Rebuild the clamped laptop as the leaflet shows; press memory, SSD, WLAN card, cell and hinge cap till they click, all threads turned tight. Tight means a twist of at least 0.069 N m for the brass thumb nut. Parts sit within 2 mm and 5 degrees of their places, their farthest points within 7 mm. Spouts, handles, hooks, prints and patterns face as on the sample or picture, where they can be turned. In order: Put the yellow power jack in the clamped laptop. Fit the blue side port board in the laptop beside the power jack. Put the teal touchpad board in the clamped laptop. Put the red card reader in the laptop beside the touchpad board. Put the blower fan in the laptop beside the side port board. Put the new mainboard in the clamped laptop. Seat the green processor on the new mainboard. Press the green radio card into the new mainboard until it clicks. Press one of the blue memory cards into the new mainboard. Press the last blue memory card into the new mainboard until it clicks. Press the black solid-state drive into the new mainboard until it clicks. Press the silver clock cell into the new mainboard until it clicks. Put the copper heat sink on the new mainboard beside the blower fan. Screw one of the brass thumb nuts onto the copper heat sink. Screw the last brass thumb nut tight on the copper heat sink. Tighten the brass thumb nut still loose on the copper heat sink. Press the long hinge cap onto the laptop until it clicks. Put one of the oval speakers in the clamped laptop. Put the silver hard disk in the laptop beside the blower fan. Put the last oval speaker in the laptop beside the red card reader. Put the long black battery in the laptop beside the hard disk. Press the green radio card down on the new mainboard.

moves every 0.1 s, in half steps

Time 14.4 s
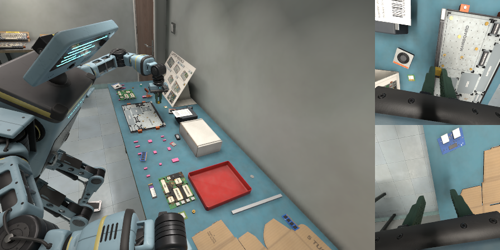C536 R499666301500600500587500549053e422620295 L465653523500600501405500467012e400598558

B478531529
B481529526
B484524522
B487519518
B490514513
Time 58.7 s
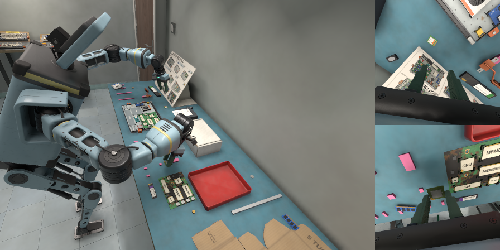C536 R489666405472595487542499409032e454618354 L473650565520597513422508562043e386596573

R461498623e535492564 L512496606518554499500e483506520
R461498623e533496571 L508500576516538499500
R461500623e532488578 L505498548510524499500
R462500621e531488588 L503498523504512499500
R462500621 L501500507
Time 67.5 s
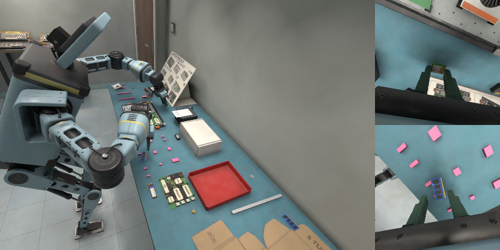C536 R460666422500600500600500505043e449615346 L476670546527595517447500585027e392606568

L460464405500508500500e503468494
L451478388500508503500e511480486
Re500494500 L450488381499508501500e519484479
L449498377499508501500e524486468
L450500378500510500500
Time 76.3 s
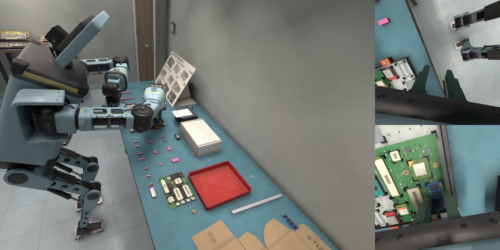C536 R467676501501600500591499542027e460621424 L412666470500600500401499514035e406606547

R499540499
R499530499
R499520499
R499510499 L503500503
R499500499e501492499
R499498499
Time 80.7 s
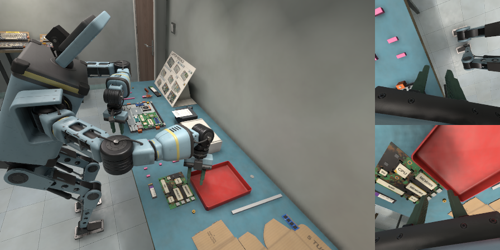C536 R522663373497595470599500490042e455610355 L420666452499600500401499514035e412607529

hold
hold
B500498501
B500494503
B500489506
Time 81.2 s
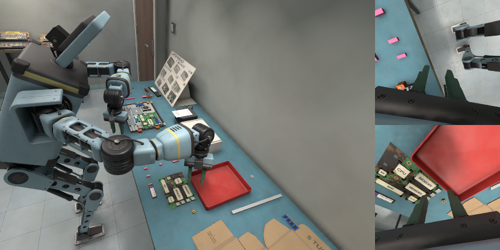C536 R523663373497595469600500490042e455610354 L420666451499600500401499513035e413607528

B500485508
B500481510
B499477512
B499473514
B500471515
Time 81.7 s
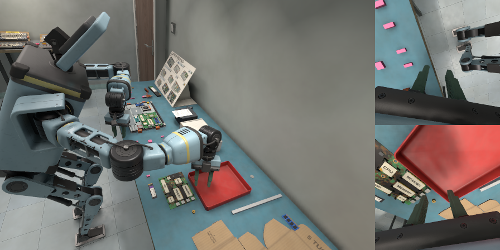C536 R531663370499595469600500495042e463610349 L425666443499600500400499509035e413607521

B500468516
B500466518
B500464519
B500463520
B499462520
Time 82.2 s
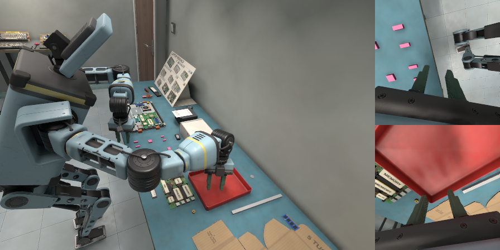C536 R544663366501595469600500502042e478610341 L433666432499600500400499502035e416607509

B499461520
B500462520
B500463520
B500464519
B500466517
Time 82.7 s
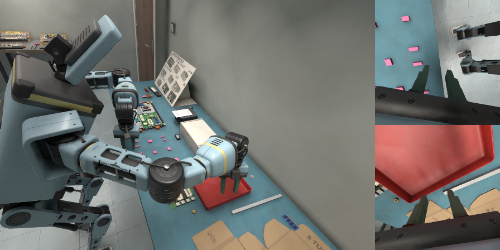C536 R558663363503595469600500509042e494610333 L442666421499600500400499494035e420607496

B500469516
B500471515
B500474514
B499478512
B499482509
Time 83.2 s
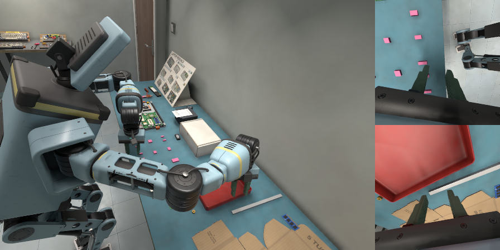C536 R568663361504595470599500514042e506610328 L449666413499600500401499489035e423607487

B500486507
B500490505
B500495503
B500498502
B499497502
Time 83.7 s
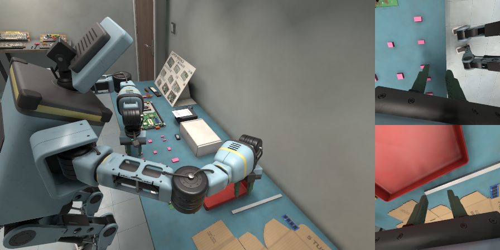C536 R570663361505595470599500516042e510610327 L451666411499600500401499488035e424607484

B497492504
B496487507
B495482509
B494478511
B493475514
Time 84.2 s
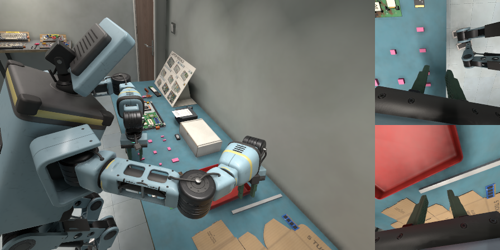C536 R574663359506595470598500519042e514610323 L454666405499600500401499485035e425607478

B492472516
B492469517
B491467518
B490465519
B490463520
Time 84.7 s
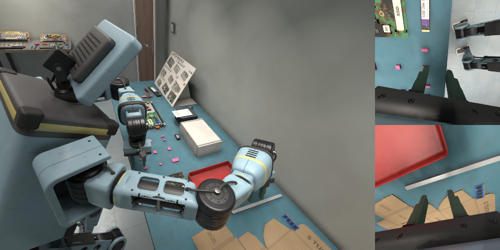C536 R583663356508595470597500525042e525610316 L460666394499600500402499478035e426607465

B490462521
B490461521
B490461521
B490463520
B490464520
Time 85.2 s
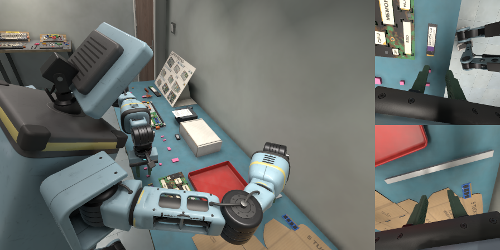C536 R594663353510595471595500533042e539610309 L468666381499600500404499471035e429607449

B490466519
B491468518
B492471516
B493474514
B494477512
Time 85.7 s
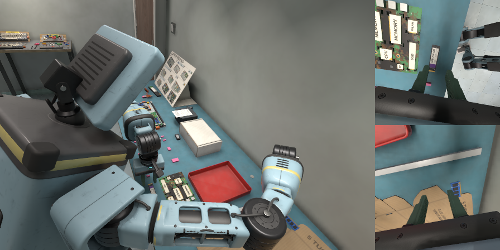C536 R602663351512595472592500538042e551610304 L475666372499600500406499465035e431607437

B495481510
B496486508
B497490506
B498495503
hold
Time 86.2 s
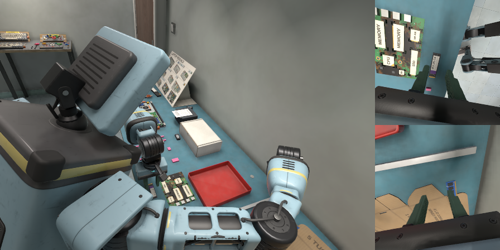C536 R605663351512595472591500540042e556610302 L478666368499600500407499463035e433607432

hold
hold
hold
hold
R511506494
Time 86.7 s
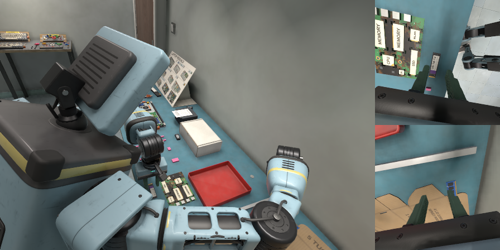C536 R605663351513595472591500540042e556610302 L478666368499600500407499463035e433607432

R527514490500498500500
R541522488
R548524486499498499500
R544522490499498499500
R534516495
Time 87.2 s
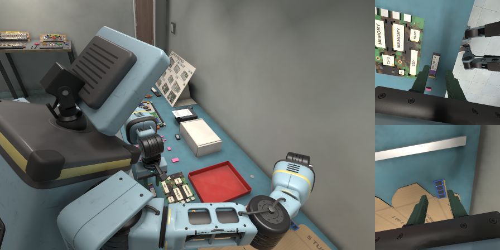C536 R616669348513595471591500542042e555612307 L478666368499600500407499463035e433607432

R518508499
hold
hold
hold
R501500499 L500504503
L501510507500498500500
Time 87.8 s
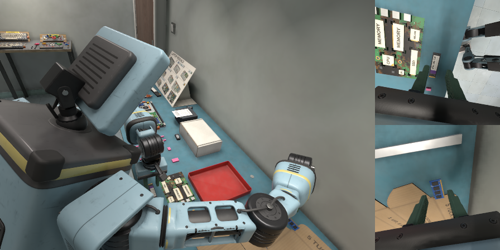C536 R618669348513595472591500542042e555612309 L478667369499600500407499463035e433607432

R500500500 L503512509
L503512509501498499500
L500512508
L500512508
L501506504500498500500
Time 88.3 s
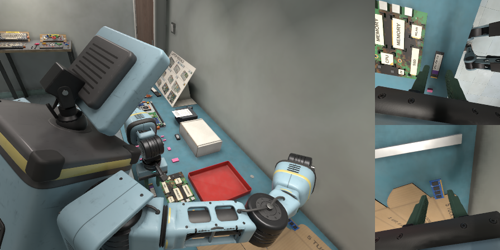C536 R617669348513595472591500542042e555612309 L478670371500600500408500461035e432609433

L501502501
hold
hold
L499514501
L499530504
L499542504
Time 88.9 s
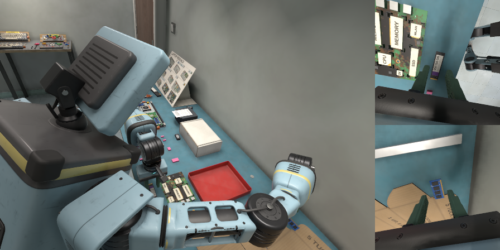C536 R617669348513595472591500542042e555612309 L478673371500600500408500461035e432610433

L499544504
L499532501
L501518501
L500508500
L500506500500500500465
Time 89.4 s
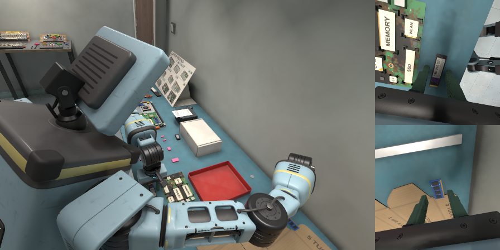C536 R617669348513595472591500542042e555612309 L478680372500600500408500461035e431614433

hold
hold
hold
hold
hold
R504514496497500500500
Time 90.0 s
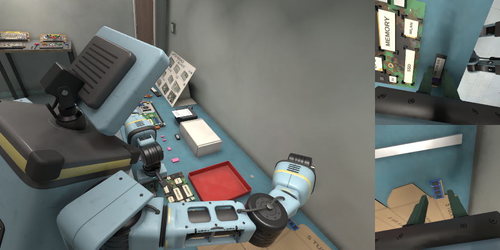C536 R617669348513595472591500542042e555612309 L478680372500600500408500461019e431614433

R506528492496500499500
R506540486494500497500
R507542484494502497500
R507532487
R503518494499500499500
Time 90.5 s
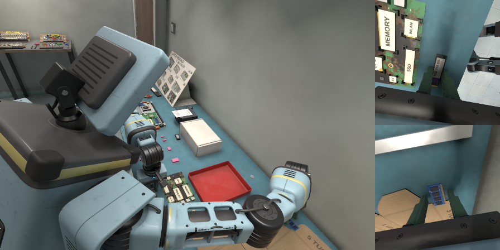C536 R619678345515593467591500541042e555616310 L478680372500600500408500461019e431614433

hold
R501502499
hold
R501502499500500500460
R501502499500500500460
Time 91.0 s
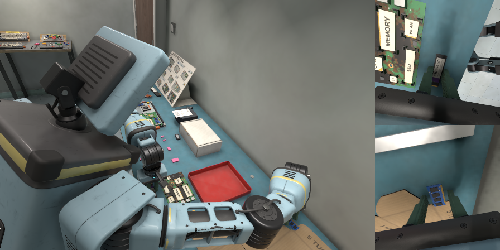C536 R619679344515593467591500541035e555617310 L478680372500600500408500461019e431614433

R501502499500500500460
R501502501500500500472
hold
hold
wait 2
R500498500 L500502500
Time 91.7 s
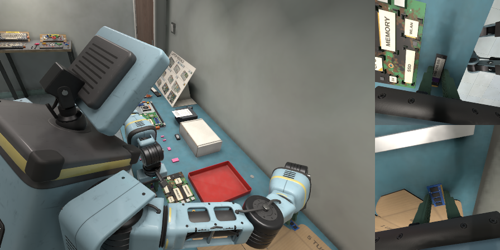C536 R619679344515593467591500541027e555617310 L478680372500600500408500461019e431614433

R499490501 L499494501
R493476504 L494478508
R480464511 L484464518
R457454522500498500500e503474475 L469454537500498500500e467466532
R435452534501496501500 L454452559500494500500
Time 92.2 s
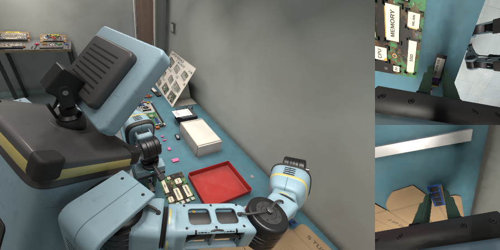C536 R614672347516593468591499542027e555613307 L474673376500600500408501460019e427610437

R412458545500496503500 L439460580500492500500
R394468554500496503500 L426472593500492500500
R384476561501494501500 L420482601500490500500
R382484560501494501500e501494507 L417488604501490501500e372486559
R382492560500494503500e500494523 L417492604500490503500e367486547
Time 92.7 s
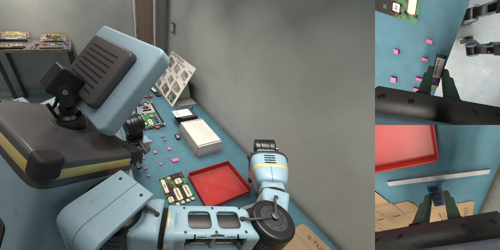C536 R587664361517594470588499547027e556611303 L455666401501600500412501453019e399605455

R384496561500496503500e498500535 L419492603500490503500e365492534
R381500564500496503500e497498545 L419494606500492500500e357496523
R379502563501494504500e495486552 L417496604500492500500
R379500563501494501500e491472565 L417498604501490501500
R382500560501494501500e487476572 L417502604501490501500
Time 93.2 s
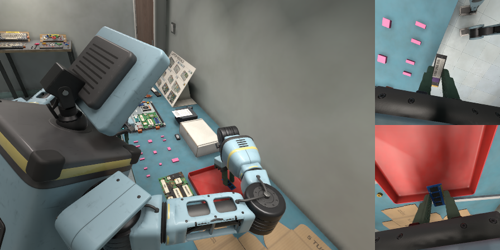C536 R556663377518594471586500551027e554607316 L433664428501600500416501445019e362604459

R382500563501494501500e481472578 L419504606500490500500
R384502561500494503500e475482583 L420506601500490500500
R384500561501494501500e470496586 L427506591503492500500
R384502559501496501500e463492587 L439508577503492500500
R384500561501496501500e451476593 L457504556
